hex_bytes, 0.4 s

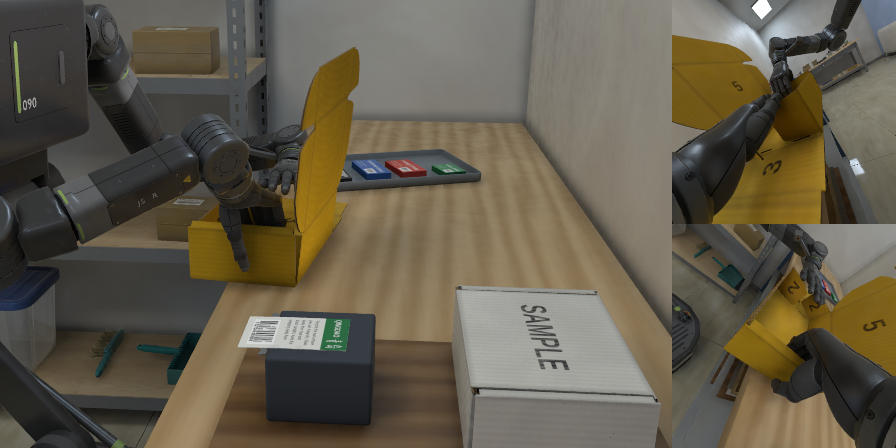R -129 439 1156, 11 99 2, 20 -5 98, 27, tips 15 25 124, 21 72 126, 4 64 126, -13 69 122, -28 61 110. L -103 470 1420, -7 79 -61, -7 61 79, 28, tips 49 -105 75, 27 -144 97, 4 -153 102, -18 -145 97, -39 -125 83. Base. Camera 1302, 0 32 95, 100 -1 0

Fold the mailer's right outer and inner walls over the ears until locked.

8018017F1800800800C2C8008008008007A3800800800800800800800800800800800800800800800800B1B8258067EC8008008008008008008008008007FA813816800800800
